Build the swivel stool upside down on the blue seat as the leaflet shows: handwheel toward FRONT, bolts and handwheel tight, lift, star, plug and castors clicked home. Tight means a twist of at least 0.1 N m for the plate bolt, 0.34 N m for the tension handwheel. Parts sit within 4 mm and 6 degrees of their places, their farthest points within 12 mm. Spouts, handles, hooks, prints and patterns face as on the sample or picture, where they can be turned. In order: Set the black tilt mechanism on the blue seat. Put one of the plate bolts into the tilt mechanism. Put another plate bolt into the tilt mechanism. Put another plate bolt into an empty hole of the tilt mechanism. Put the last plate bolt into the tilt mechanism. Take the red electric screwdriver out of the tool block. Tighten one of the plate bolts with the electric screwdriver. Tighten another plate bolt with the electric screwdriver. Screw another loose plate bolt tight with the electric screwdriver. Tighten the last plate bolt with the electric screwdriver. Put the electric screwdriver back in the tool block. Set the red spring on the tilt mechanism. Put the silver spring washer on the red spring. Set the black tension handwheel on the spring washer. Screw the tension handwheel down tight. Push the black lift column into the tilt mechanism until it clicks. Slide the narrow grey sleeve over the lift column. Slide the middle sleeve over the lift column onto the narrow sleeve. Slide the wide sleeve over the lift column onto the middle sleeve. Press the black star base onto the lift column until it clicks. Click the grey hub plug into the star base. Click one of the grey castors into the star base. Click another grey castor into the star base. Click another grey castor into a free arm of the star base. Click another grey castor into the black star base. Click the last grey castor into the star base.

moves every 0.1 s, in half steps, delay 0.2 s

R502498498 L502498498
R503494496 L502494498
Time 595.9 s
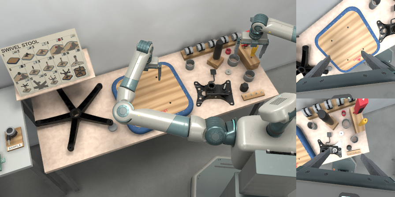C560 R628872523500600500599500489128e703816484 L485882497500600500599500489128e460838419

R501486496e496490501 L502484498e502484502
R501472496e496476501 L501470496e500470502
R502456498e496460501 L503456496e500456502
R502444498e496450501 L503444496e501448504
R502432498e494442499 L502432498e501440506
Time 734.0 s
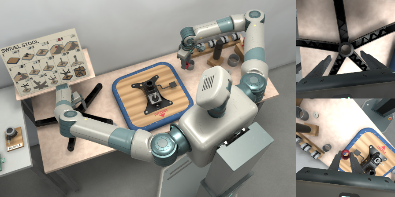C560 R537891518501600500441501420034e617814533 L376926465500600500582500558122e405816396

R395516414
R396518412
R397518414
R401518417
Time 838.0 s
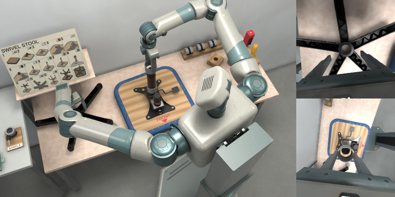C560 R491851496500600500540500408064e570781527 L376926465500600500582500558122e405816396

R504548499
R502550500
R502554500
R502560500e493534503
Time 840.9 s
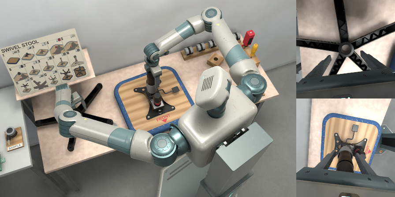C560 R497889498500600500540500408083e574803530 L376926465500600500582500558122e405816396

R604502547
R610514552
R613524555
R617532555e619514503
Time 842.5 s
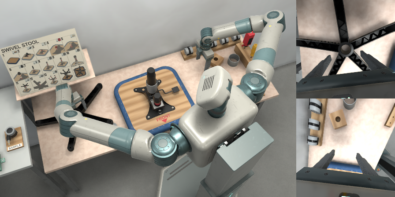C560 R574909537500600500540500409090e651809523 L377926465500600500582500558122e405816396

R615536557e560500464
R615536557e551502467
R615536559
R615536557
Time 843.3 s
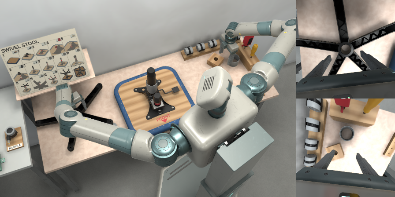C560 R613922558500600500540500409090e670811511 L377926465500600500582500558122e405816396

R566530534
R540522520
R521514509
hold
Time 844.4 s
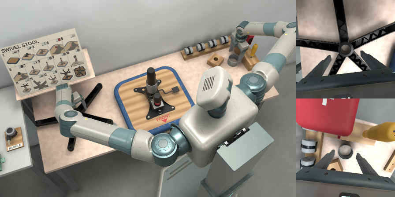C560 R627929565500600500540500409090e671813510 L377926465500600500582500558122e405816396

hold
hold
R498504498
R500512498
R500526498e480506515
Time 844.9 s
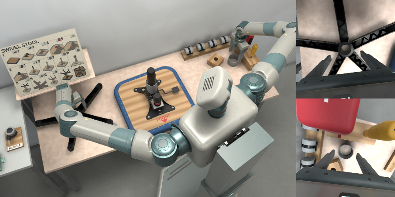C560 R627929565500600501540500409090e671813510 L377926465500600500582500558122e405816396

R500534498
R500532498
R500524498500500500500
R500512498
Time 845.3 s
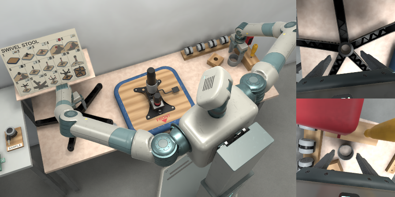C560 R627934565500600500540500409090e668814512 L377926465500600500582500558122e405816396

hold
hold
hold
R500496498500502500477
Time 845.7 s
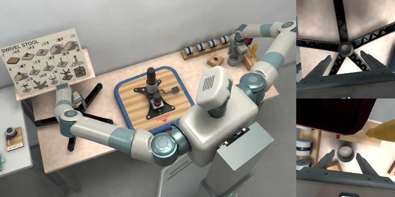C560 R627936565500600500540500409090e667815512 L377926465500600500582500558122e405816396

hold
hold
R498498498
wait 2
R500494498
R500490498
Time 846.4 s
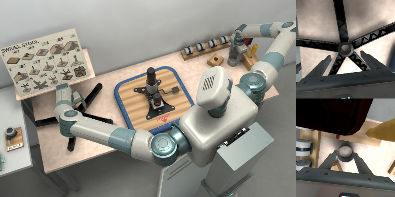C560 R627936565500600500540500408070e667815512 L377926465500600500582500558122e405816396

R500484498
R499478496
R495466495
R489454492
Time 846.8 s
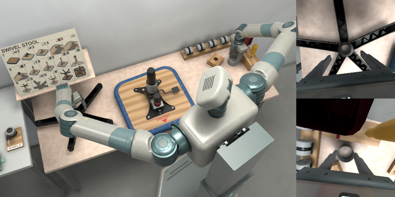C560 R627935565500600500540500408070e668814512 L377926465500600500582500558122e405816396

R474440484
R459428476
R438420465
R421416458
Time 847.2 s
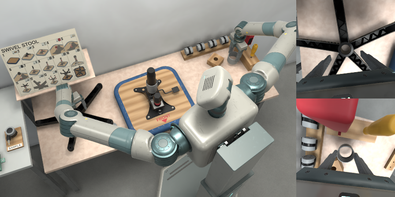C560 R623926563500600500540500408070e671811510 L377926465500600500582500558122e405816396

R408420452
R401424447e479480519
R397428447
R397428445
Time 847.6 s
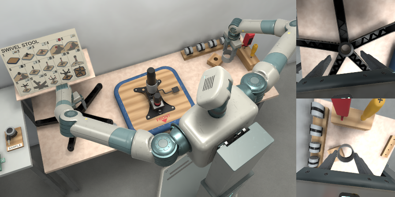C560 R608912556500600501540500408070e671808510 L377926465500600500582500558122e405816396

R397428445
R397428445
R397428445
R397428445e435476541 Le503504508
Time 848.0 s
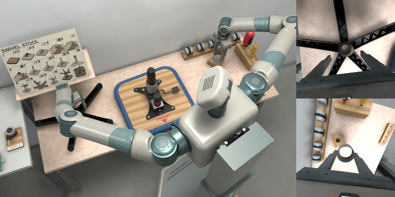C560 R588898545500600501540500408070e665805515 L377926465500600500582500558122e405816396

R397428445e431474543
R397428445e421470543
R397430445e417470543
R399428445e413470540
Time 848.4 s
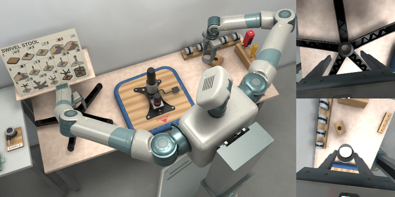C560 R572888537500600500540500408070e654801522 L377926465500600500582500558122e405816396

R399428445e408462537
R399430445
R397428447
R397428445
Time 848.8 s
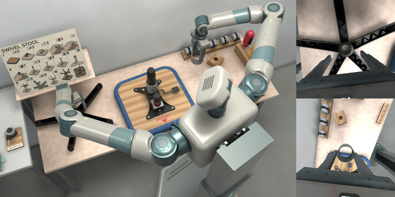C560 R554876528500600500540500408070e638795528 L377926465500600500582500558122e405816396

R397428445
R399430445e389454514
R399428447
R399430447
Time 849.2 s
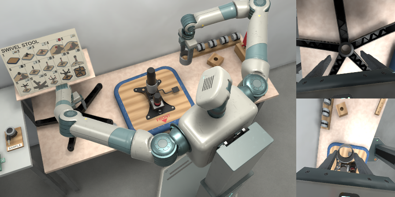C560 R536863519500600500540500408070e620787532 L376926465500600500582500558122e405816396

R397430445
R397436445
R395446444e379460484
R393460442
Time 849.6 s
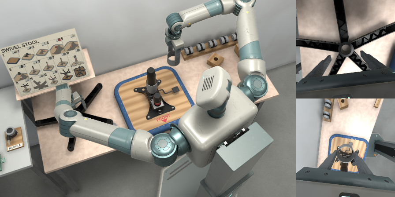C560 R518851510501600500540500408070e600779531 L376926465500600500582500558122e405816396

R395480442
R401496447
R419508456
R442514469
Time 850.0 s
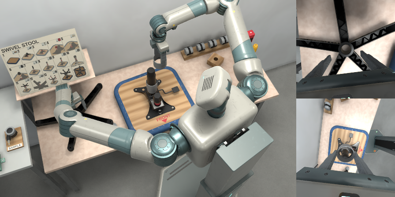C560 R497847499501600500540500408070e579775528 L376926465500600500582500558122e405816396

R468514481
R487510490
hold
hold
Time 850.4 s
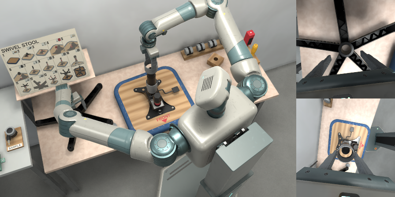C560 R491849496501600500540500408070e570776526 L376926465500600500582500558122e405816396

hold
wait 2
R506500501
R508500501
hold
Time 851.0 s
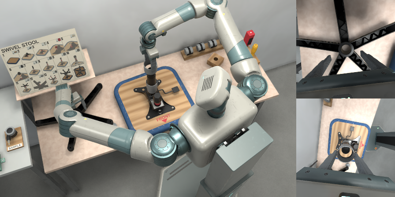C560 R491850496500600500540500408070e570776526 L376926465500600500582500558122e405816396

hold
hold
hold
R502500500500498500500
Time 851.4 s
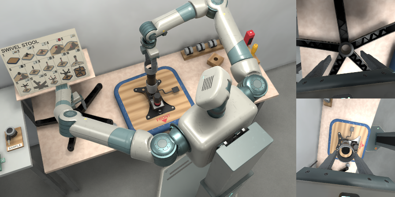C560 R491850496500600500540500408070e571777526 L376926465500600500582500558122e405816396

R504504501
R504512501
R504528499500500502500
R504542499
R504552499e495528505
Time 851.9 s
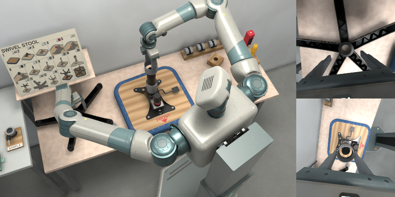C560 R491852496500600500540500409070e571778526 L376926465500600500582500558122e405816396

R502554500
R502556498
R502562498
R504574499
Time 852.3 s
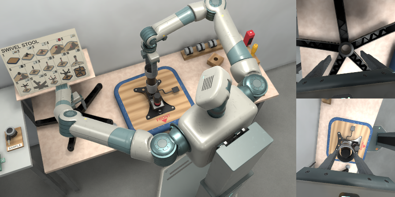C560 R491862496500600500540500409070e570783527 L376926465500600500582500558122e405816396

R504582501
R504580499
R502570498
R502548498
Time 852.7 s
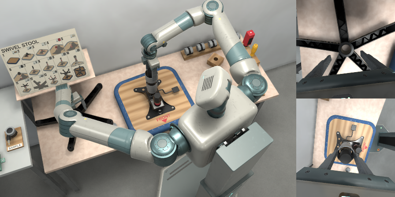C560 R492875496500600500540500409070e569791528 L376926465500600500582500558122e405816396

R502530498
hold
hold
hold
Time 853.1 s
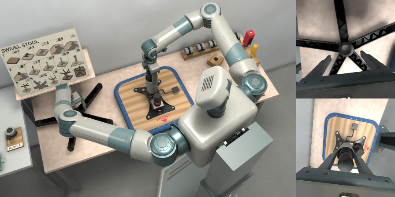C560 R491882496500600500540500409070e568796528 L376926465500600500582500558122e405816396

hold
R502498500500500500520 L504502501
R504498501 L506508503
R508494501 L508526503
R514488504 L507544505
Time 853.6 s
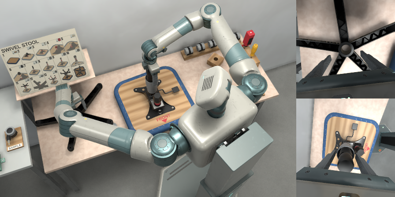C560 R491882496500600500540500409090e568796528 L377927465500600500582500558122e405816396

R529478510 L508558503
R548474519 L506562501
R568474530500498500500e566478516 L504546499
R581482540500494500500 L502528498
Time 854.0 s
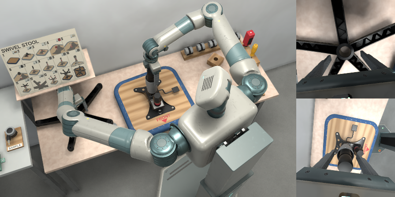C560 R495880498500600500540500409090e573794530 L377936466501600500582500558122e408823400

R583494553500486500500 L502510498
R578510562500476498500 L504502499502500502460
R568526575500466498500 L502498500500500502460
R561538582500460498500 L502498500500500500460
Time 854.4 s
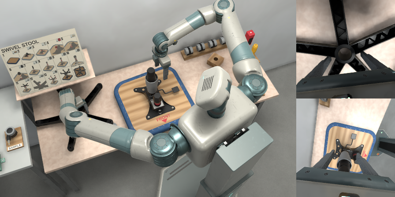C560 R508878506499600500547500412090e588792533 L377940466500600500582500558105e408827400

R556544585500456498500 L502498500500500500490
R554544587502454498474 L502498500500500500490
R552544586502452498500e544524502 L502498500500500500490
R552544584502452498500e544520500
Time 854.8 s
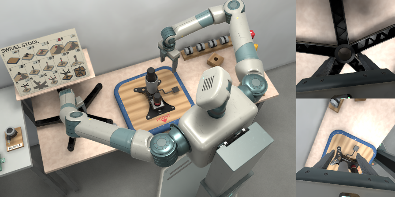C560 R518885521500600500568500427069e600797534 L377940466500600500582500558096e409827400

R552544584504452499500e540520500 Le506502511
R552544584504452499500e538524500
R552542586504452499500e535522499
R552546586502452498500
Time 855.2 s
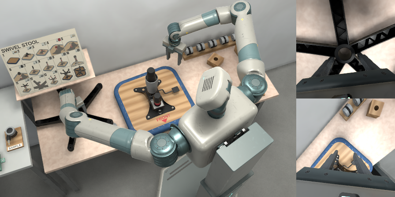C560 R527893536501600502586500449064e608801534 L377940466500600500581500558096e409826401

R552544586502454500500
R550544586502454500500
R552544586504454501500
R550542586504452501500
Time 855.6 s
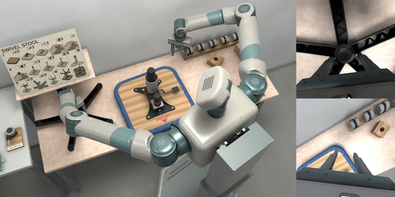C560 R536901551501600503597500475064e614805534 L377940466500600500581500558096e409826401

R552544584504452501500
R550542584504452501500
R550544584504452499500
R549542582504454501500
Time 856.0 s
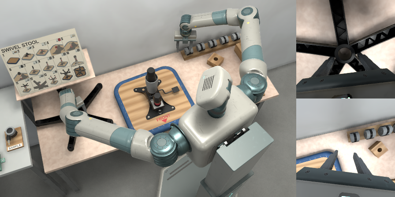C560 R545909566500600504600500503064e618810533 L377940466500600500581500558096e409826401

R542542571504460501500
R534538556504470501500e484524502
R521530535502480500500
R511518520
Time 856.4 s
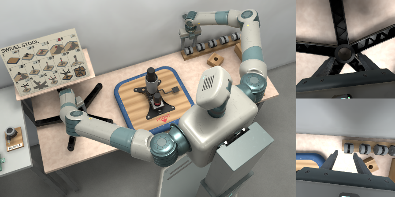C560 R552917579498600505596500528064e619815533 L377940466500600500581500558096e409826401

hold
R502502500
R500500498
hold
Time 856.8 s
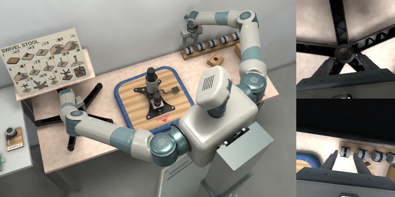C560 R553920582498600505595500532064e618816533 L377940466500600500581500558096e409826401

hold
hold
hold
R498496498
hold
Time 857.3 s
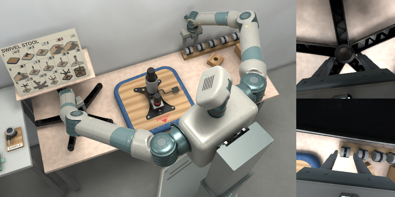C560 R553920582498600505595500532064e618816533 L377940466500600500581500558096e409826401

hold
R501498496
hold
hold
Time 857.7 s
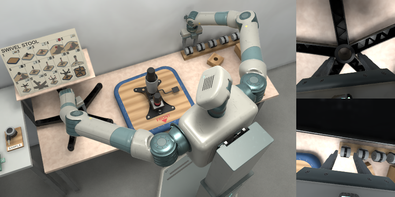C560 R553920582498600505595500532064e618816533 L377940466500600500581500558096e409826401

R500498498
L500496498
L500494498
L500488498
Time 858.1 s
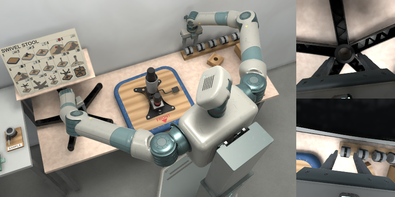C560 R553920581498600505595500532064e618816533 L377940466500600500582500558096e409826401

L500478498
L507466497
L514454498
L535444495502502502500
